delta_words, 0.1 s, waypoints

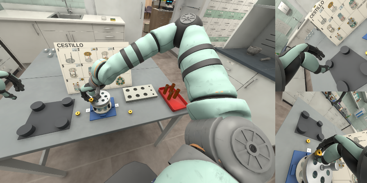R -190 382 299, 1 100 -1, -96 1 26, 15, tips 12 25 104, 20 53 105, 5 53 105. L -419 295 244, 1 100 0, 30 0 -95, 28, tips 13 -19 105, 20 -59 106, 5 -60 106. Base. Camera 497, 7 71 70, 100 -9 0

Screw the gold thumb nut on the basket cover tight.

R left 1 up 1 near 1 cw 45 close 15t502509498i499495499m500495498 L right 0t500500500i500500500m500500500 B500499500
